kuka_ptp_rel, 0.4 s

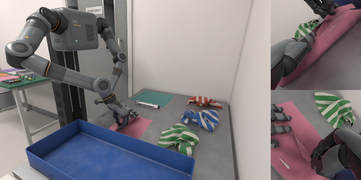R joints 26 54 -62 95 34 -43 40, 536 -222 852, -16 -5 -99, 94 31 -17, 0, tips 18 46 120, 25 58 125, 6 56 124, -13 52 121. L joints 34 11 -98 64 -32 -59 118, 466 -92 785, 34 -6 -94, -92 16 -35, 27, tips 58 -103 74, 33 -140 100, 6 -153 101, -22 -144 97. Torso joints 813. Base. Camera 920 -754 1260, -45 83 -32, 88 48 0

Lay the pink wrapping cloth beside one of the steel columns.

R: PTP_REL {A1 0.07, A2 -0.53, A3 -0.15, A4 -0.80, A5 -0.12, A6 0.31, A7 -0.14}
L: PTP_REL {A1 -0.02, A2 0.11, A3 0.01, A4 0.21, A5 -0.02, A6 -0.10, A7 -0.05}
L: GRIP(27.1)
